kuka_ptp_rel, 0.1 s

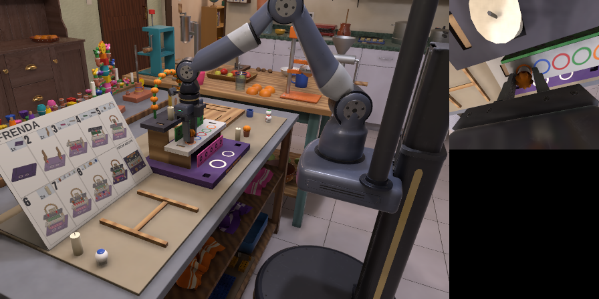R joints -20 45 76 1 60 20, 535 179 135, -2 0 -100, 0 -100 0, 37. Torso joints 502. Base. Camera 14 1088 595, 36 -83 -44, -91 -41 4

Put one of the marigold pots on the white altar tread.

GRIP(44.1)
